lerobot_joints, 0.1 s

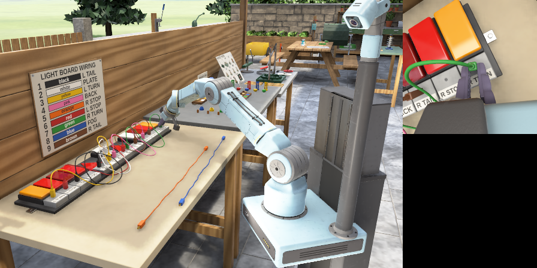R joints 62 55 -8 59 23 34 -46, 411 -703 896, 40 -50 -77, -77 -63 1, 12. Torso joints 427. Base. Camera 631 1047 1460, -23 -91 -33, -97 24 0
{"j1.pos": 62.2, "j2.pos": 55.0, "j3.pos": -8.1, "j4.pos": 59.4, "j5.pos": 23.0, "j6.pos": 34.5, "j7.pos": -45.5, "grip.pos": 16, "t1.pos": 426.7, "forward.pos": 0.0, "left.pos": 0.0, "turn_left.pos": 0.0}

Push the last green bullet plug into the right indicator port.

{"j1.pos": 62.1, "j2.pos": 55.1, "j3.pos": -8.1, "j4.pos": 59.3, "j5.pos": 23.0, "j6.pos": 34.5, "j7.pos": -45.4, "grip.pos": 30, "t1.pos": 427.0, "forward.pos": 0.0, "left.pos": 0.0, "turn_left.pos": 0.0}
